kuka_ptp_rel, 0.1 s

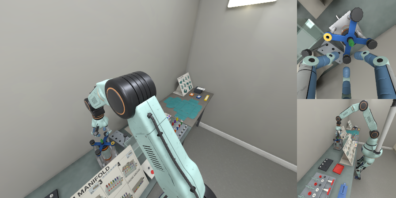R joints -1 26 93 1 50 -20, 546 17 265, 10 1 -100, 93 36 9, 39, tips 0 -27 146, 24 14 146, -24 14 147. Torso joints 309. Base. Camera 30 144 804, 57 -63 -53, -74 -67 0

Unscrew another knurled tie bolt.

PTP_REL {A1 -1.26, A2 1.63, A3 -2.89, A4 -0.44, A5 2.25, A6 4.19}
